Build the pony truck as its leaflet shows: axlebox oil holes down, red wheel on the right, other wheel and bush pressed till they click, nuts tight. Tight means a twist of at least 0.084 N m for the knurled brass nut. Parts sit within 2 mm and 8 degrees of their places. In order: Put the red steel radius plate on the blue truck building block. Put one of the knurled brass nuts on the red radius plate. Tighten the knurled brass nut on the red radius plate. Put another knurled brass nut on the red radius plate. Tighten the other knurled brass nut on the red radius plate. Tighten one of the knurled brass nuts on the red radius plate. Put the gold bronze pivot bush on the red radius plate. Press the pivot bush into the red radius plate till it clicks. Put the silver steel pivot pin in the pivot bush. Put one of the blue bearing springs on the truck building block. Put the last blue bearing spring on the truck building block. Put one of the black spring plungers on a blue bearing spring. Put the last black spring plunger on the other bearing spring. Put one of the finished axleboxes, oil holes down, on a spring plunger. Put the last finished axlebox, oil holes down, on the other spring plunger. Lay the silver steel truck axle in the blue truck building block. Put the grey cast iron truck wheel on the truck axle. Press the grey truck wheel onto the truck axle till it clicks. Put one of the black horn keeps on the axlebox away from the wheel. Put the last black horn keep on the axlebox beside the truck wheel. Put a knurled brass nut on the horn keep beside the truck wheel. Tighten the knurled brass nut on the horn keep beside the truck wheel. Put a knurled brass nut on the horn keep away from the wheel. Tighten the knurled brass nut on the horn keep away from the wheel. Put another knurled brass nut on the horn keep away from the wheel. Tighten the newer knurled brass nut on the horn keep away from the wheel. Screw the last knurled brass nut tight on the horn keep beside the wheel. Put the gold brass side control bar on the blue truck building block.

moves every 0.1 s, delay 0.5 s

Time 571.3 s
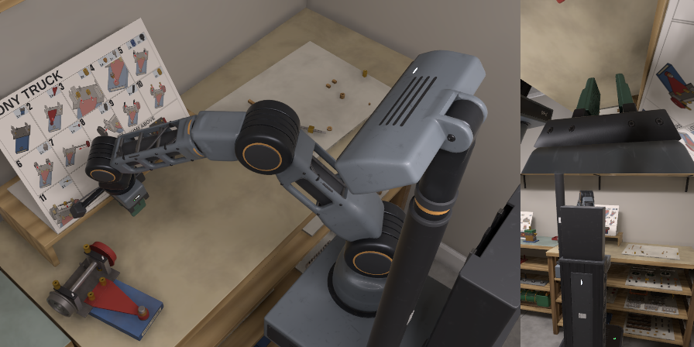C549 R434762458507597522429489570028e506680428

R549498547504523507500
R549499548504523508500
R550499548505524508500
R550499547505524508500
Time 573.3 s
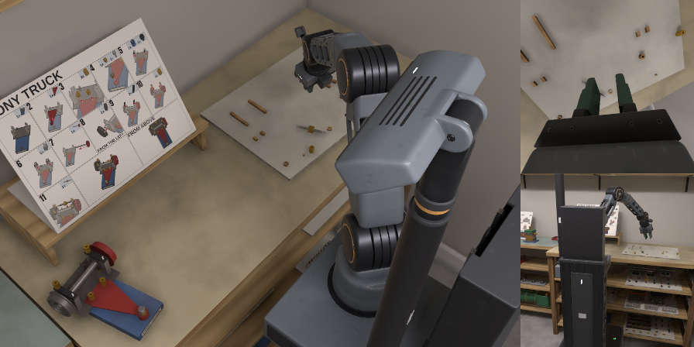C549 R539761556500590543586478547028e549675461

R536506540502507504500
R528507533501503502500
R521508527
R513507519
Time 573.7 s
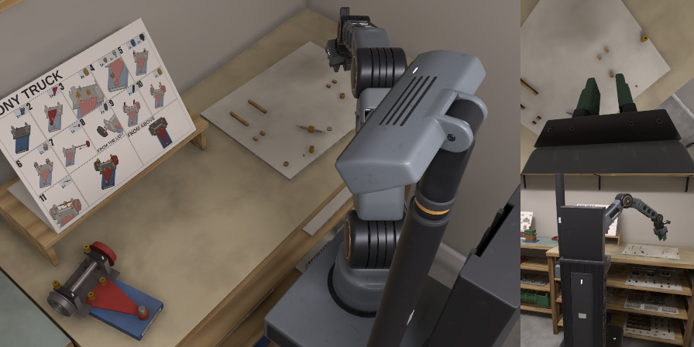C549 R560762576499589546598492517028e557687474

R507506511
R502503505
hold
hold
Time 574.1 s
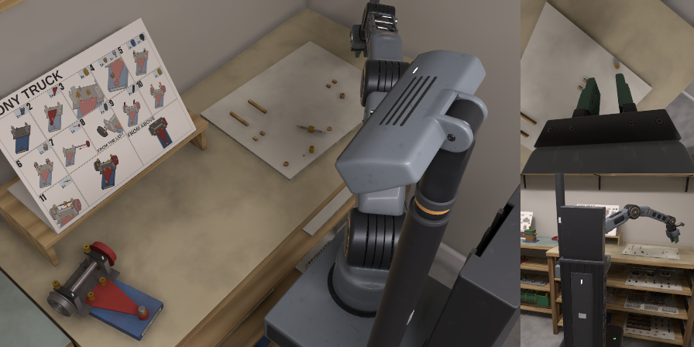C549 R576765592499588548600499504028e565705486

hold
hold
R500502500
R500507500
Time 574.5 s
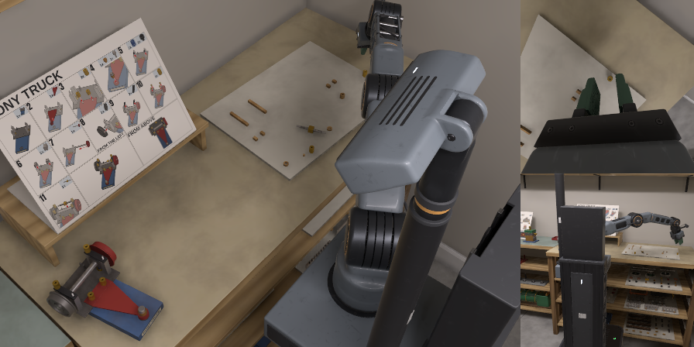C549 R580767598499588548600499504028e567716490

R499516500
R499524500
R499529500
R499529500
R499522500
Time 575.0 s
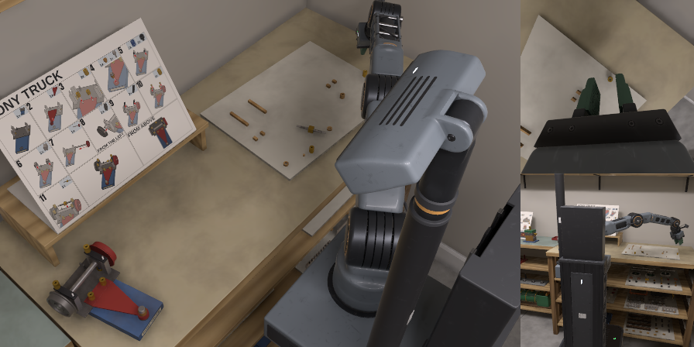C549 R579767598499587548600499504028e567716490

R499514500
R500506500
R500502500
hold
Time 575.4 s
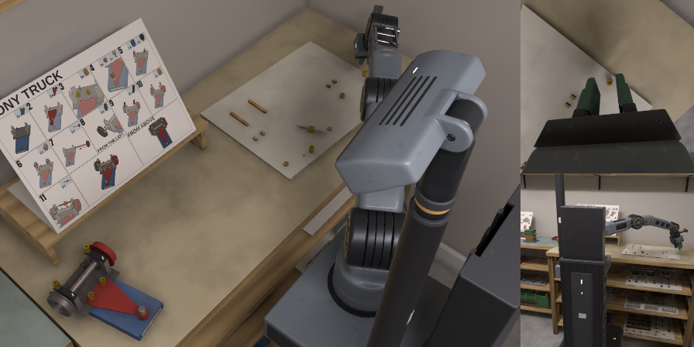C549 R579778598499587548600499504028e567719491

hold
hold
R500503500
R501506500
